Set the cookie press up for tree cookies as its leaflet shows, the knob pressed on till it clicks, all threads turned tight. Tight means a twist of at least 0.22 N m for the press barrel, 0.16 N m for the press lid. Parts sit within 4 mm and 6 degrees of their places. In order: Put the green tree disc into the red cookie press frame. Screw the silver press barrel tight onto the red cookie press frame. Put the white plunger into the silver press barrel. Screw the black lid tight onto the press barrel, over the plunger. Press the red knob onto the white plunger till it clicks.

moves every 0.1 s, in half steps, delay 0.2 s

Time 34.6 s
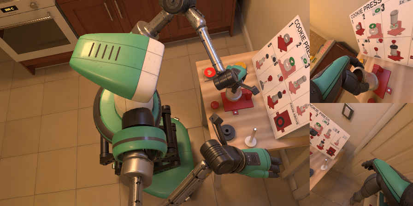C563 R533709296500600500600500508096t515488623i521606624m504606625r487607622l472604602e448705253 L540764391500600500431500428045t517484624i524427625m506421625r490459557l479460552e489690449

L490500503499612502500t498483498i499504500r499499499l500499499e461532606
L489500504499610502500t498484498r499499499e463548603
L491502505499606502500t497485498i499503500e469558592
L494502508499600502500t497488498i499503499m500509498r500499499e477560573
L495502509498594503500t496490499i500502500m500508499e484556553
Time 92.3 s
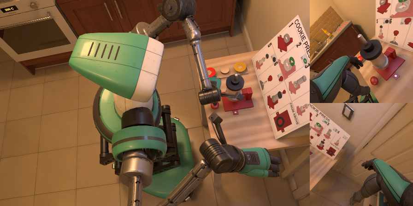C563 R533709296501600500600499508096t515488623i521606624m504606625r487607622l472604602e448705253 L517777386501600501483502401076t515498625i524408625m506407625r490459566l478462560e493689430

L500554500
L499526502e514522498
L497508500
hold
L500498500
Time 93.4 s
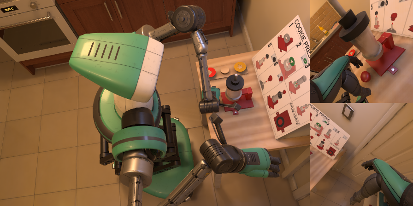C563 R533709296501600500600499508096t515488623i521606624m504606625r487607622l472604602e448705253 L518794387500600501483501401066t515495625i524415625m506413625r490459566l478462560e500700427

L500504500t500490500i500512500m500512500
Lt500491500i500505500m500510500
Lt500490500i500504500m500505500
Lt500500499i500501500m500501500l501499500
Lt500496499i500504500m500503499r500500499l501499498
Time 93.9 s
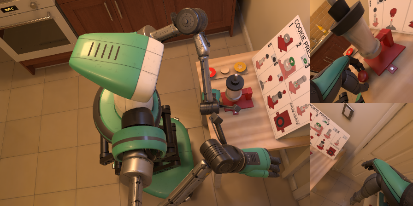C563 R533709296500600500600499508096t515488623i521606624m504606625r487607622l472604602e448705253 L518797387500600501483501401035t515480625i524430625m506430625r490459566l478462560e500701427

Lt500495498i499505499m500505498r500500497l501500497
Lt500493499m500504499l501500497
Lt500495500r500500497l501500497
L500484500i500503500r500500497
L500462500l500500498
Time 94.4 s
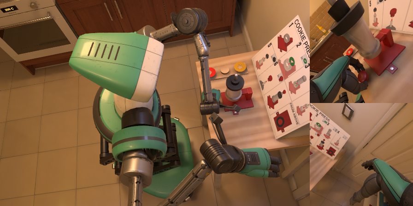C563 R533709296500600500600499508096t515488623i521606624m504606625r487607622l472604602e448705253 L518797387500600501483501401031t515478624i523433625m506432625r490460563l479461557e500701427

L499434502500504500500r500500497l500499498
L500408500500506500500
L500392500500512500500
L503386500500518500500t501493498r500499499l500499499e460450532
L506384502502524501500t501492498m500503499r500499499l500499499e458454535
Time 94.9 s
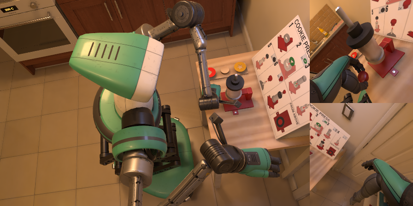C563 R533709296500600500600500508096t515488623i521606624m504606625r487607622l472604602e448705253 L518780387501600501480501402031t515479625i524433625m506432625r490460559l479460554e495692434

L510384503502528501500i500504499m500504499r500499498l500499498e459462537
L521386506500528500500e464470538
L531388509500528500500i499504499r500499498e468476536
L545400514500526500500e477486530
L558414517500522500500e487494523
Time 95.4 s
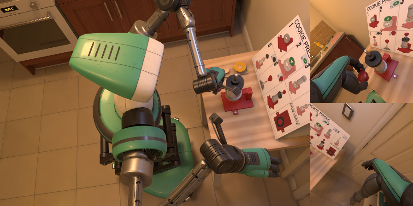C563 R533709296500600500600500508096t515488623i521606624m504606625r487607622l472604602e448705253 L520752388501600501459501409031t515478624i524433625m506432625r490459558l478459552e486683441

L565446520500516500500e499504514
L564480519501512498500e508510509
L547508514e512512504
L527520508501502498500r499499499l500499499
L510518503t500494499i500503499m500503499
